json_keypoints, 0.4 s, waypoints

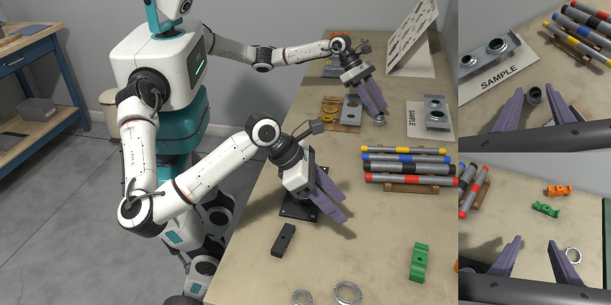R 539 -400 982, 63 -1 -78, -2 -100 0, 55. L 712 165 912, 53 -40 -75, -60 -80 0, 46. Base. Camera 455 -1020 1584, -19 79 -58, 98 17 -10
{"right": {"points": [464.0, -398.7, 1076.0, 539.7, -362.2, 982.4, 538.3, -437.3, 982.2]}, "left": {"points": [649.2, 212.5, 1002.2, 692.6, 138.6, 912.0, 732.3, 191.0, 912.2]}, "base": [0.0, 0.0, 0.000]}

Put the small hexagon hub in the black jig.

{"right": {"points": [463.8, -398.5, 1076.3, 539.5, -361.9, 982.8, 538.2, -437.0, 982.5]}, "left": {"points": [655.7, 206.5, 985.4, 699.8, 132.9, 895.2, 739.0, 185.6, 895.4]}}
